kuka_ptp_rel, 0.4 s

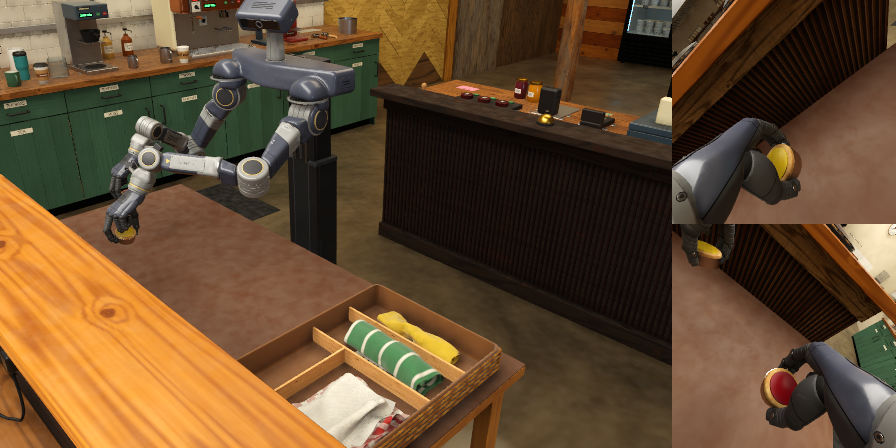R joints 55 40 -64 108 26 -87 23, 506 -233 147, 0 1 -100, 100 0 0, 51, tips 14 9 124, 24 74 126, 6 74 125, -10 41 60, -21 40 55. L joints 10 70 -72 63 35 -71 52, 653 23 146, 0 1 -100, -100 0 0, 47, tips 15 -15 124, 23 -76 125, 6 -78 125, -10 -41 61, -21 -41 55. Torso joints 646. Base. Camera 1313 1589 964, -63 -64 -44, -72 70 0

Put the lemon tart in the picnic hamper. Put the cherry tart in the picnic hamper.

R: PTP_REL {A1 0.20, A2 -0.05, A3 0.04, A4 -0.07, A5 0.13, A6 0.13, A7 -0.22}
R: GRIP(35.7)
L: PTP_REL {A1 -0.23, A2 0.06, A3 -0.01, A4 -0.17, A5 -0.03, A6 -0.03, A7 0.07}
L: GRIP(32.4)
SET_base({forward -1.0, left 69.3, turn_left 0.09})
